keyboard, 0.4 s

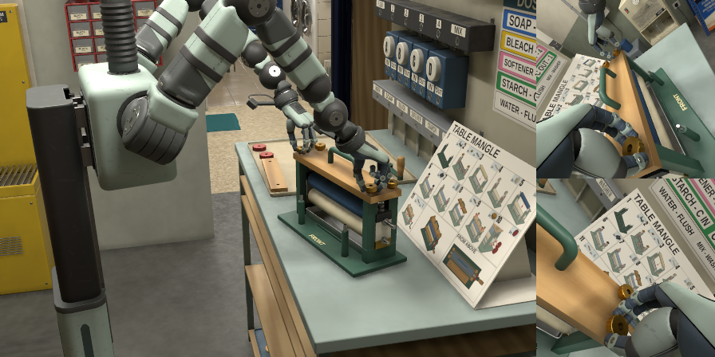R 205 544 1280, 0 100 0, 97 0 25, 18, tips 13 24 104, 21 54 105, 5 55 106, -8 35 48. L 66 544 1546, 4 100 -1, -72 3 69, 17, tips 16 -24 104, 20 -53 105, 5 -55 105, -9 -35 48. Base. Camera 1605, -1 38 93, 100 3 0

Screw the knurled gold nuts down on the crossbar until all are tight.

R> f1 w1 e46 x15 ring 0 1 -1 L> f1 e46 x15 thumb -2 1 1 ring 0 -1 -1
